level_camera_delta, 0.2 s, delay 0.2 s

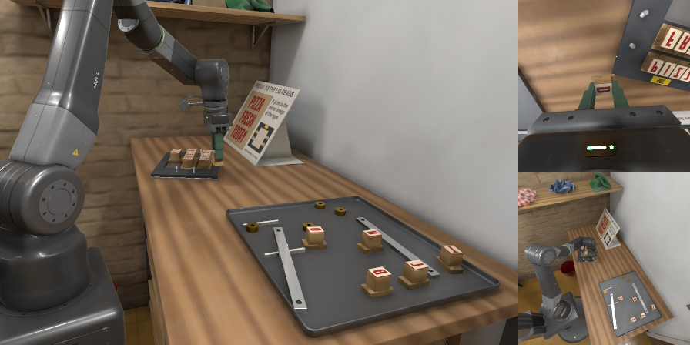R -107 273 1015, 6 100 0, -36 3 93, 29. Base. Camera 365, 1 31 95, 100 -5 0

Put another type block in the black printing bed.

R441500551496436499471
